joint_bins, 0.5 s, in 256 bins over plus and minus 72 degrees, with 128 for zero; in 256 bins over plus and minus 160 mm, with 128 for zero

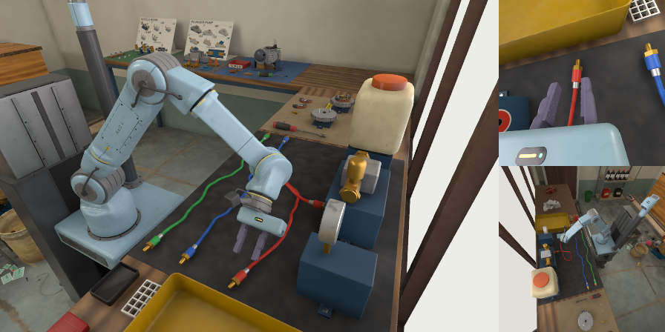R joints -17 34 -5 99 153 -85 155, 567 -34 913, 0 -79 -61, -100 0 -1, 33. Torso joints 394. Base. Camera 787 -388 1405, -40 73 -55, 88 47 -1

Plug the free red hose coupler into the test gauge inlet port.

128 129 127 127 130 127 129 117 128 128 128 128
